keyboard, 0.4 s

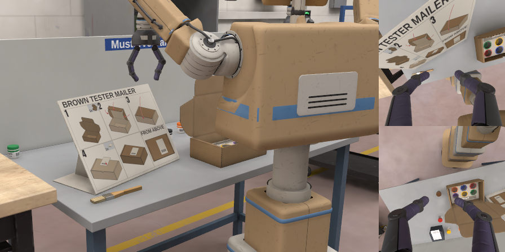R 366 175 1653, 0 100 0, -89 0 -45, 52, tips 0 -35 146, 0 34 146. L -134 222 1481, 0 100 0, 89 0 45, 52, tips 0 35 146, 0 -34 147. Base. Camera 548, 0 25 97, 100 -2 0

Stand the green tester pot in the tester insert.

B 35 73 -13.2
